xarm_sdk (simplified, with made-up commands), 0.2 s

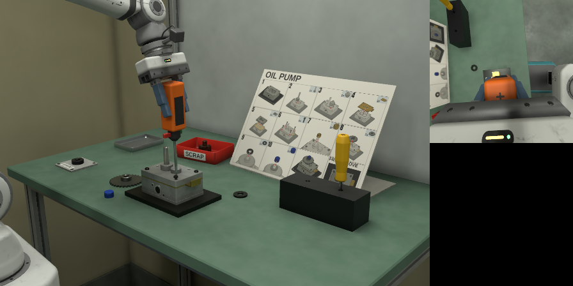R 482 -69 239, 4 -36 -93, -100 -7 -2, 42. Camera -182 -963 491, 63 72 -29, 75 -66 -2
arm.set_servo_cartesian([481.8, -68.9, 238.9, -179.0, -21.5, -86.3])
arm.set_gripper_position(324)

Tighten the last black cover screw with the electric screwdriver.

arm.set_servo_cartesian([482.3, -67.7, 226.9, -179.8, -20.8, -86.0])
arm.set_gripper_position(247)
